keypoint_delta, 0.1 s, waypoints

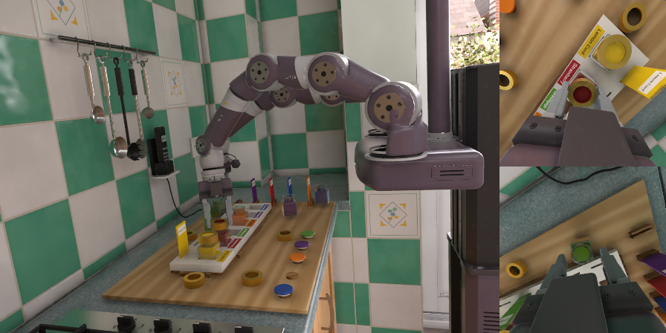R -155 329 1377, -17 98 10, 54 1 84, 64. L -121 336 1028, 3 98 -19, -99 0 -17, 50. Base. Camera 443, -2 18 98, 100 10 0

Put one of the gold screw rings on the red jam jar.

R500500500 L501500500507500502488501497 B500500500
